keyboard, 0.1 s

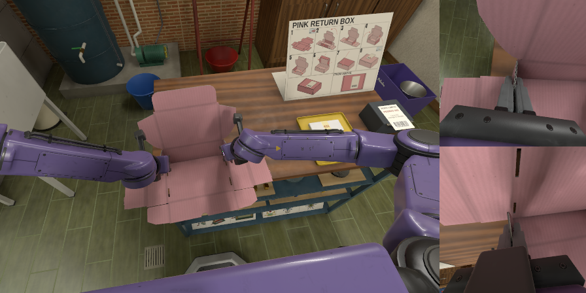R 29 622 380, -25 86 44, -92 -8 -38, 7. L -193 621 334, 1 85 53, 100 -5 7, 7. Base. Head -9 57. Camera 1489, 0 84 54, 100 0 0

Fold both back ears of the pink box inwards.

R> a3 s1 e6 l2 x6 L> d1 w1 e1 l1 x1
